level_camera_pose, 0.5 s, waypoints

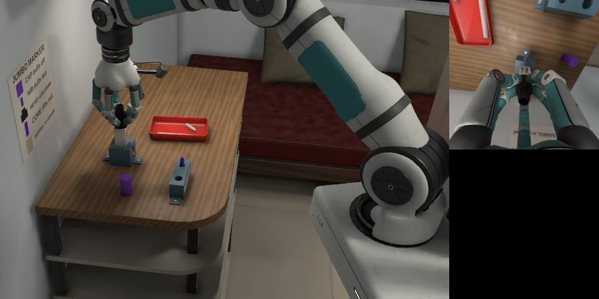R -209 687 1117, 0 100 0, -78 0 -62, 24, tips 0 -21 146, 19 -7 146, 12 16 147, -11 16 146, -19 -6 146. Camera 813, 3 57 82, 100 -5 0
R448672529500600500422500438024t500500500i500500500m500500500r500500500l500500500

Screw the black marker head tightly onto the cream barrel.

R448672529500600500406500535009t500514492i482506489m486482487r512483488l520504488
